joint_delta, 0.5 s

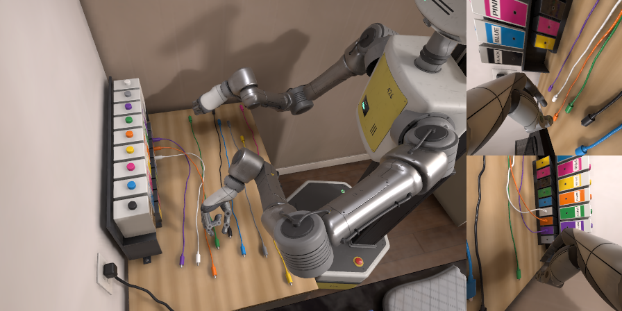R joints 26 14 -23 110 -2 -79 -26, 688 -187 115, 47 -47 -75, 70 71 0, 11, tips 15 31 134, 16 70 136, 7 47 80, -11 44 71. L joints 72 53 -101 118 36 -106 89, 589 307 81, -16 65 -75, -97 -24 0, 12, tips 15 -31 134, 17 -70 135, 7 -47 80, -11 -44 71. Torso joints 644. Base. Camera 568 691 966, -2 -61 -79, -100 -3 4

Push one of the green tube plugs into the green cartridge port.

R501500500500501499500500t500500500i500500500m500500500r500500500 L492416441408502459483499t500500500i500500500m500500500r500500500 B500500500
